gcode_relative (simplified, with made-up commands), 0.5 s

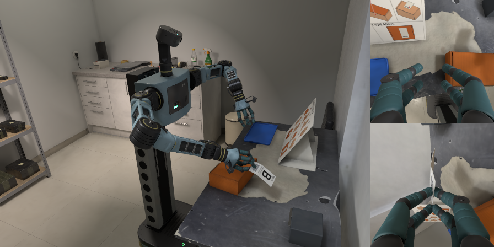R 548 -107 184, 76 51 -40, -47 -1 -88, 0, tips 19 -4 130, 19 5 131, -19 5 130, -19 -4 130. L 421 214 227, 42 -14 -90, -6 -99 12, 34, tips 18 25 131, 19 -25 131, -19 -26 131, -19 25 132. Base. Camera 852 -1105 856, -49 77 -41, 86 51 -7

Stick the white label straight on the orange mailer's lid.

T1 G91 G1 X-96.0 Y67.2 Z-2.7 A-0.1 B-0.1 C-3.5 S0.0
T2 G91 G1 X2.0 Y-35.9 Z-1.2 A1.1 B0.1 C0.0 S34.4
